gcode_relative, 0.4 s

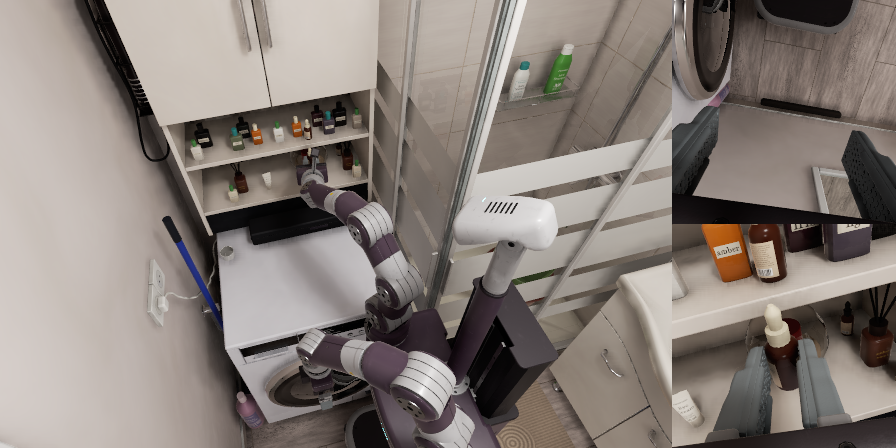R 155 -722 1168, -14 -96 -26, -99 14 0, 23. L 281 -56 999, 0 0 -100, 0 100 0, 94. Camera 293 330 2062, -13 -64 -76, -97 24 -4

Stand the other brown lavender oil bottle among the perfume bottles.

T1 G91 G1 X31.2 Y0.5 Z60.6 A2.6 B-0.3 C7.0 S6.1
